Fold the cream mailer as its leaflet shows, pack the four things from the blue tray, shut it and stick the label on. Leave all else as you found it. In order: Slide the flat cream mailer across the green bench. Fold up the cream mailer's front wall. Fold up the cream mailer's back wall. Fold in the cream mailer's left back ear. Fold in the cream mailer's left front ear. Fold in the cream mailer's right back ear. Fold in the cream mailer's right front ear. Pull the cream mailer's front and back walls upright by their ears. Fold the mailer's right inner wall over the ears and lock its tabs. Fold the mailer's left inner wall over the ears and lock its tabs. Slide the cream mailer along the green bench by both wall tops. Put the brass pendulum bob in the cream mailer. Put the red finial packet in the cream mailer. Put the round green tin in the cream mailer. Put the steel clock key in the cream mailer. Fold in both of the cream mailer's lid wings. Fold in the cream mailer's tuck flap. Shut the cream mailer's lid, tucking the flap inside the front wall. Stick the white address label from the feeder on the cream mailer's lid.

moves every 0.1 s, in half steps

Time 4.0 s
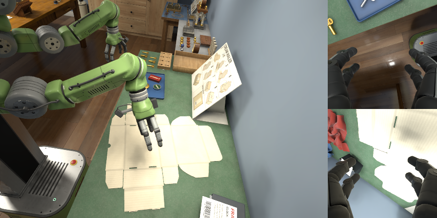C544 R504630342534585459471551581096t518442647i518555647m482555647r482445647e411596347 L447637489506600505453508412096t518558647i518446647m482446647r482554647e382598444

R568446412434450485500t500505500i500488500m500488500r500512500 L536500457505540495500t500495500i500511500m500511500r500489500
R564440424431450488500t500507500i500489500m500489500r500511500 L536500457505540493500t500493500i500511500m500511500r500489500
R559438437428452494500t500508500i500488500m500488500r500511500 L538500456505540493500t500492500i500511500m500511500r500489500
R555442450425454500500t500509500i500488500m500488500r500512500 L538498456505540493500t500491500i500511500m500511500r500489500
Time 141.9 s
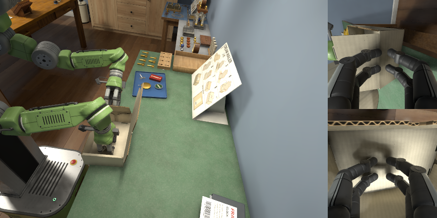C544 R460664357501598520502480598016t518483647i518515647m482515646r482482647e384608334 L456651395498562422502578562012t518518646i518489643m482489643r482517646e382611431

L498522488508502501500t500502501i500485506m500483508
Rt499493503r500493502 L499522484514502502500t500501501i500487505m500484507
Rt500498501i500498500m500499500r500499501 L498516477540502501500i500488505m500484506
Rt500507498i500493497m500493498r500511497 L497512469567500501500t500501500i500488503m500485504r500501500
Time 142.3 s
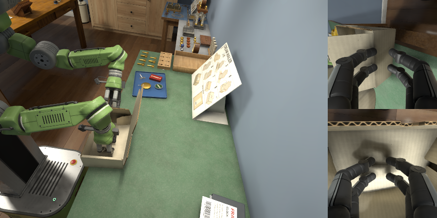C544 R460664356501598519502481598019t518479648i518514647m482514646r482479648e384608334 L456651395499577436503564577021t518519647i518482646m482482646r482519646e381610430

Rt500513495i500487494m500487495r500519493 L496516463577500501500i500489503m500485504
R496522501t500516495i500484493m500484493r500521492 L496524463577500501500t500501500i500488503m500484504r500501500
R500504500t500509497i500490495m500489495r500513494 L499524471571500500500i500489503r500501500
R500484502t500491505i500510505m500510504r500492504 L500516486561500498500t500503500i500492501m500490501r500503500
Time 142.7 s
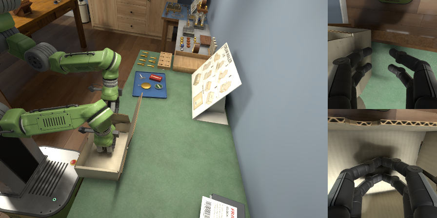C544 R460665356500598520503480598000t518492643i518505643m482505643r482493643e383608333 L456655390499598482503518598032t518520647i518471649m482469650r482520646e382607421

R497474504t500492504i500510504 L495520493545502499500t500504500i500495500m500494499r500504500
R493472503i500509503r500493503 L495520495527502498500i500503498m500498499
R494484501t500499500 L496526497512500498500t500503500i500505498m500505498r500503500
Ri500503501 L496530499t500501500i500506498m500508497r500501500
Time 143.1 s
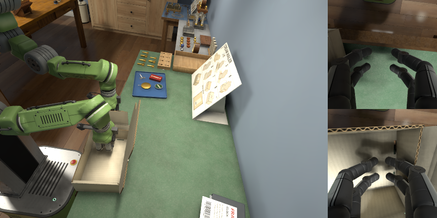C544 R459661356500598520503480598012t518485647i518513646m482515647r482486647e383607333 L456661390500600499503501600036t518525647i518473647m482469648r482524646e384608417

R500498500i500503501 L498524500i500504499m500509497
L500516500502500498500t500497500i500504499r500498500
Ri500503500 L500510502512500498500t500495500i500505500m500505500r500496500
R498500500i500502500 L497504504518500499500t500495500i500505500m500504500r500496500
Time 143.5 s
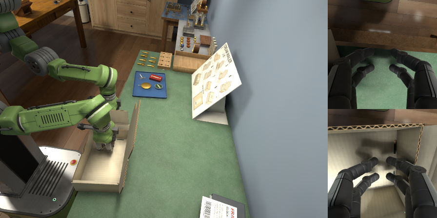C544 R459661356500598521503479598014t518485646i518515647m482515647r482485647e383607334 L456664391500600505503495600027t518521647i518478647m482477646r482522646e384609416

L497500506504500501500t500495500i500505500m500504500r500496500
L497498506484500499500t500495500i500505500m500505500r500496500
Ri500500501 L499498508474500500500t500495500i500505500r500496500
Ri500499500 L499496508473500502500t500495500i500505500m500504500r500496500
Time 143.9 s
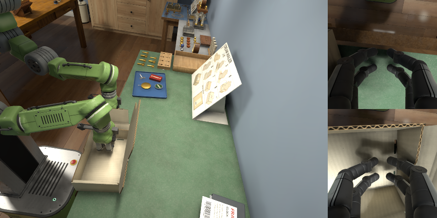C544 R459661356500598521503479598015t518485646i518516647m482515647r482485647e383607334 L456664392500600494503506600014t518515647i518484647m482482646r482517646e383610418

L499494508475500502500t500495500i500505500m500504500r500496500
L499496506478500500500t500495500i500505500m500504500r500496500
L498498502486500500500t500495500i500505500m500504500r500496500
Lt500495500i500505500m500504500r500496500
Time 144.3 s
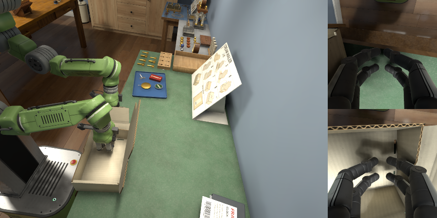C544 R459661356500598521503479598014t518485646i518516647m482515647r482485647e383607334 L456663392499598481503519598004t518509647i518489647m482486646r482513646e382610421

Lt500495500i500505500m500504500r500495500
Li500505500m500504500r500495500
Li500505500m500505500r500495500
Lm500505500r500495500
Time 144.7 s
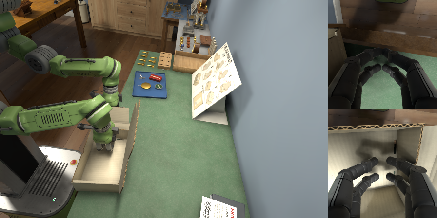C544 R459661356500598521503479598014t518485646i518516647m482515647r482485647e383607334 L456663392499598481503519598000t518506647i518493648m482491647r482507647e382610421

L498500502m500505500
L496500501t501496499i500506498m500503499r500497499
L496498501t501495498i500508497m500504498r500495498
Li500507497r500496498
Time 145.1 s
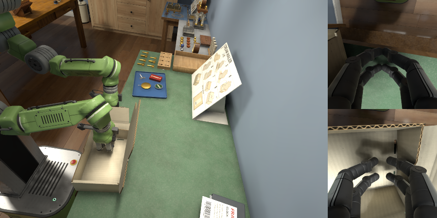C544 R459661356500598521503479598014t518485646i518516647m482515647r482485647e383607334 L456663392499598481503519598000t519506648i518493648m482493647r482506647e381610421

Lt500496498
L498500500r500496498
Li500507497
Lm500504498r500495498
Lm500505498
Lt500496498
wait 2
R500492464500498500500t500499500r500499500 L503492521496500499500
R502486425502496500500t500498500i500501500m500502500r500498500 L508486538490500500500t500496498i500506497
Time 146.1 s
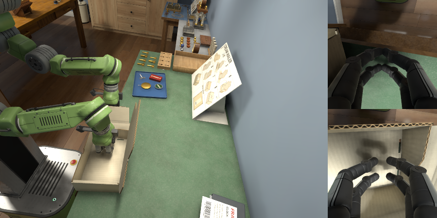C544 R460660351500598521502479598015t518485646i518516647m482515647r482485647e383606333 L456662395499598479503521598000t518506647i518494648m482493646r482506647e381610422

R503490409504496501500 L513482529473498502500t500499498i500502497m500502498r500498498
R503500411504494501500 L518480511455496501500t500501499i500499499m500501500r500500499
R504512428i500501500r500499500 L522480502447496499500t500509499i500491499m500494500r500508500
R503522448502496498500 L523482498445496499500t500505500i500495500m500497500r500504500
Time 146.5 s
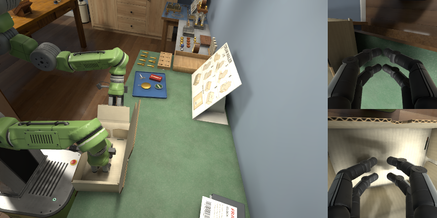C544 R461661334499597524499476597017t518483646i518517647m482517647r482483647e385606326 L461658396500586448501552586005t518511646i518489646m482490646r482509646e383610427

R501532472 L523482498445496499500t500508500i500492500m500493500r500508500
R498536489 L523482498445496499500t500504500i500496500r500505500
R498522500 L521482497445496499500t500508500i500492500m500491500r500509500
Rt500496502 L519484495447496499500t500511500i500488500m500488500r500512500
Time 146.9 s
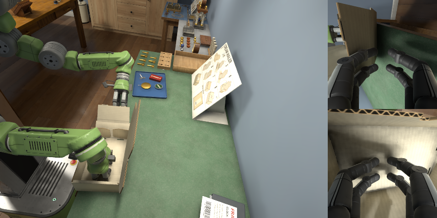C544 R461665331500597524497476597014t518487644i518517647m482517647r482487645e385608325 L465653395502558419499581558021t518519646i518482646m482482646r482517646e388611432

R497518506500500502500t500494503r500495502 L515492496467498501500t500510500m500489500r500511500
Rr500494502 L506498499488500500500t500505500
Rt500492504r500493503
Rr500492503
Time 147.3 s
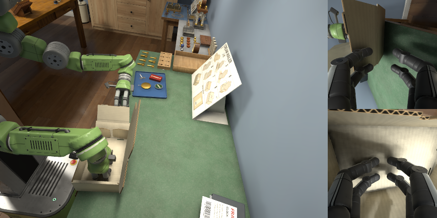C544 R461665331499597523497477597014t519487645i518517647m482517647r482487645e385608325 L467652394502549413499587549037t518527646i518474646m482474646r482526646e391611434

Rt500491504 L501500496
Rt500490505r500491503 L507506483498502500500
Rt499489505 L511508469496504499500
Rr500491503 L507494459
